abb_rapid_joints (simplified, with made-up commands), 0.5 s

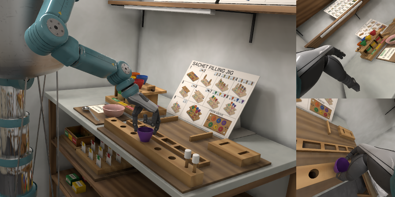R joints -58 7 36 115 -2 -51 74, 16 -542 90, 0 0 -100, 9 -100 0, 33, tips 16 13 124, 15 78 125, 6 44 66. L joints 17 31 -28 97 81 -41 -50, 464 101 231, 27 -44 -86, -45 73 -51, 96, tips 15 12 123, 21 -106 124, 4 -106 125. Torso joints 524. Base. Camera -1029 -821 495, 93 25 -26, 28 -96 7
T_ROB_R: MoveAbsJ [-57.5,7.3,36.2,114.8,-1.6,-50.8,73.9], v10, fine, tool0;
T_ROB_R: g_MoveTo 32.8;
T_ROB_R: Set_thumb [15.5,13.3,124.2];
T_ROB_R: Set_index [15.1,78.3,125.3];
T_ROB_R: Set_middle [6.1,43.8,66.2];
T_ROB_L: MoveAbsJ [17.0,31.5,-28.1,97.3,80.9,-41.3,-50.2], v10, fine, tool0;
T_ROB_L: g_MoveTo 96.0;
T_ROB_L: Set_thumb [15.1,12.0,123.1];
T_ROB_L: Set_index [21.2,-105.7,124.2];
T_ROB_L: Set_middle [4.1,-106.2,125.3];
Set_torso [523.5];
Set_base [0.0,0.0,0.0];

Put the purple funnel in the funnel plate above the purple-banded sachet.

T_ROB_R: MoveAbsJ [-63.1,10.1,41.2,128.6,5.5,-62.1,73.7], v150, fine, tool0;
T_ROB_R: g_MoveTo 18.1;
T_ROB_R: Set_thumb [16.2,35.2,120.8];
T_ROB_R: Set_index [17.1,56.6,120.9];
T_ROB_R: Set_middle [6.1,44.8,63.7];
T_ROB_L: MoveAbsJ [17.1,31.5,-28.1,97.2,80.9,-41.3,-50.1], v10, fine, tool0;
